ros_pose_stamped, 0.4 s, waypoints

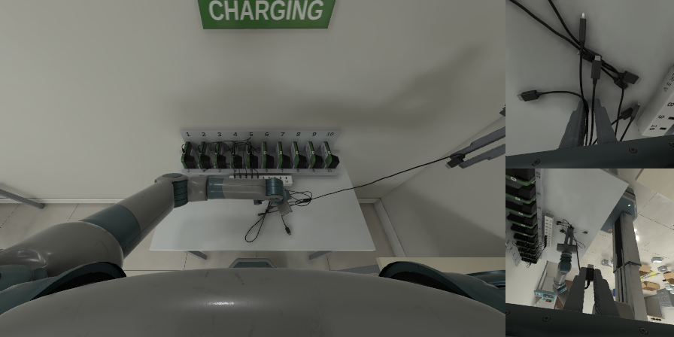R 376 -518 469, -18 69 -70, -97 -25 0, 15. L 430 -162 17, 12 -33 -94, 94 34 0, 16. Base. Head 0 56. Camera 126 -4 804, 56 0 -83, 0 -100 0
right_pose: {position: {x: 0.3761, y: -0.5179, z: 0.4692}, orientation: {x: -0.731, y: 0.564, z: 0.305, w: 0.235}}
right_gripper: {position: 0.0148}
left_pose: {position: {x: 0.4303, y: -0.1617, z: 0.0174}, orientation: {x: 0.567, y: 0.805, z: -0.101, w: 0.144}}
left_gripper: {position: 0.0161}
base: {forward: 0.0000, left: 0.0000, turn_left: 0.000}
head: {pan: -0.002, tilt: 0.977}

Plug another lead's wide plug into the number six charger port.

right_pose: {position: {x: 0.3760, y: -0.5179, z: 0.4693}, orientation: {x: -0.731, y: 0.564, z: 0.304, w: 0.234}}
right_gripper: {position: 0.0000}
left_pose: {position: {x: 0.4297, y: -0.1569, z: 0.0179}, orientation: {x: 0.566, y: 0.805, z: -0.101, w: 0.144}}
